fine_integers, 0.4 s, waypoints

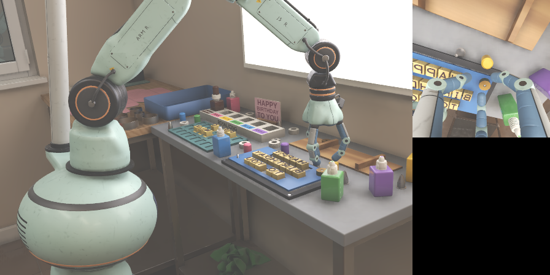R 432 -270 58, 0 0 -100, -22 -98 0, 42, tips 0 -29 146, 25 14 146, -25 15 146. Base. Camera -303 -1029 471, 45 84 -31, 86 -50 -9
43228,-27034,5802,31221,-3437,-1,4177,0,-2877,14637,2528,1387,14630,-2487,1502,14620,0,0,0

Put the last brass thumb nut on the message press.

45940,-24625,5847,31198,3405,-7,4272,0,-2942,14641,2490,1354,14605,-2513,1491,14614,-6,6,0
